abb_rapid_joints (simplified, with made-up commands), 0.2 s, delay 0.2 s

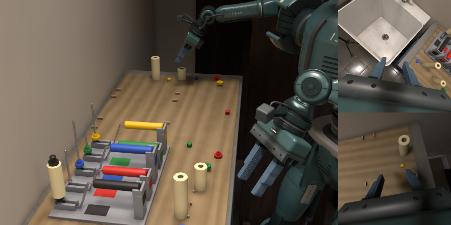R joints 101 126 -108 95 -96 48 -2, 236 -705 132, 48 -25 -84, -47 -89 -1, 58. L joints 129 69 -121 122 -103 67 55, 479 298 283, 54 0 -84, 0 -100 0, 44. Torso joints 478. Base. Camera 852 896 807, -29 -83 -48, -94 34 -2
T_ROB_R: MoveAbsJ [100.7,126.0,-108.2,95.0,-95.5,48.3,-2.2], v10, fine, tool0;
T_ROB_R: g_MoveTo 57.6;
T_ROB_L: MoveAbsJ [129.0,69.0,-121.4,122.2,-102.5,67.3,54.8], v10, fine, tool0;
T_ROB_L: g_MoveTo 44.0;
Set_torso [477.6];
Set_base [0.0,0.0,0.0];

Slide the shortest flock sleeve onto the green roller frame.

T_ROB_R: MoveAbsJ [103.6,125.9,-111.7,84.2,-89.6,46.2,-13.1], v300, fine, tool0;
T_ROB_L: MoveAbsJ [129.0,69.0,-121.4,122.2,-102.5,67.4,54.8], v10, fine, tool0;
